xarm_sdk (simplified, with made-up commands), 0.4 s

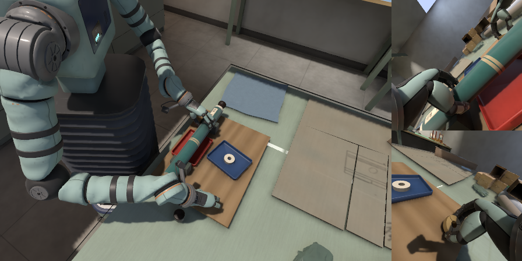R 395 -327 38, 13 35 -93, 94 -34 0, 32, tips 13 18 104, 18 63 105, 3 61 105. L 390 -45 70, 37 -21 -91, -79 45 -42, 38, tips 14 -14 104, 20 -65 105, 4 -66 106. Base. Camera 336 -618 753, 2 63 -78, 100 1 3
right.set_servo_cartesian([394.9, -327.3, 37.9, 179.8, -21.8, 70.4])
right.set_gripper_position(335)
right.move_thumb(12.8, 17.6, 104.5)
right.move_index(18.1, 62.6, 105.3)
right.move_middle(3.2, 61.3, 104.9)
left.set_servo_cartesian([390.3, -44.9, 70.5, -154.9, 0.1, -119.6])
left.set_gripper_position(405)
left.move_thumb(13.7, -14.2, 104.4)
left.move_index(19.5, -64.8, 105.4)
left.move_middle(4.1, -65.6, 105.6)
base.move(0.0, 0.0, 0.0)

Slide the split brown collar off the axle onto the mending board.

right.set_servo_cartesian([394.4, -327.3, 30.7, 180.3, -22.0, 69.1])
right.set_gripper_position(350)
right.move_thumb(12.7, 15.9, 104.6)
right.move_index(17.9, 64.2, 105.4)
right.move_middle(3.0, 62.9, 105.0)
left.set_servo_cartesian([390.2, -45.2, 66.9, -155.1, 0.1, -119.7])
left.set_gripper_position(252)
left.move_thumb(17.8, -53.2, 89.3)
left.move_index(17.2, -36.2, 95.4)
left.move_middle(3.2, -50.8, 102.1)
base.move(0.0, 0.1, 0.0)
